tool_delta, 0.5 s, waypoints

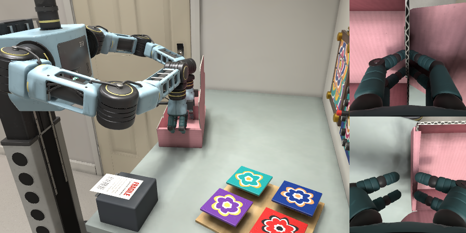R -7 450 878, 0 100 0, 16 0 99, 22, tips 19 -20 109, 19 18 107, -19 18 107, -19 -19 109. L 35 497 1127, 1 100 0, 15 0 99, 0, tips 18 6 130, 19 -7 131, -19 -6 129, -19 7 130. Base. Camera 517, -2 40 91, 100 5 0

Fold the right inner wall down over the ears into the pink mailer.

R500498517501501500507t500500500i500508509m500507509r500500500 L501501507500501500500t500489495i500519490m500516492r500483491 B500500500
